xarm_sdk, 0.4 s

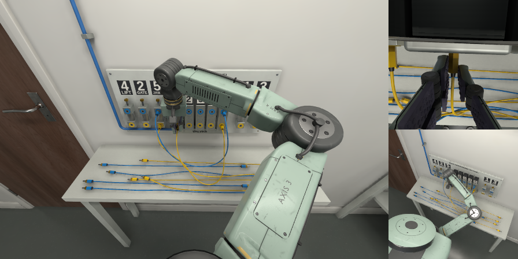R 733 71 189, 24 0 -97, 2 -100 0, 11. Base. Head 0 38. Camera 241 0 559, 79 0 -61, 0 -100 0
arm.set_servo_cartesian([732.9, 71.0, 188.5, 179.9, -14.2, 1.0])
arm.set_gripper_position(78)
base.move(0.0, 0.0, 0.0)
head.move(0.0, 37.9)

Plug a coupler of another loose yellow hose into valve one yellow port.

arm.set_servo_cartesian([750.8, 69.9, 188.1, 179.3, -14.9, 1.4])
arm.set_gripper_position(14)
base.move(-0.1, -0.1, 0.0)
